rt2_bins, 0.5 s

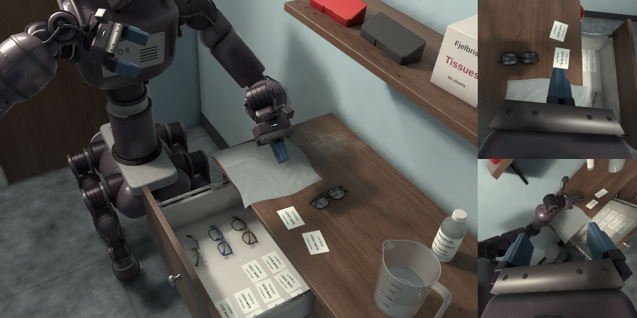R 469 -61 1255, 43 82 -38, 80 -54 -27, 94. L 692 225 980, 78 -5 -62, -10 -99 -5, 0. Camera 1466 -337 1826, -65 36 -67, 48 88 1

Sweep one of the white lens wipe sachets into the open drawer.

0 128 128 128 128 128 128 0 194 109 92 124 162 146 255
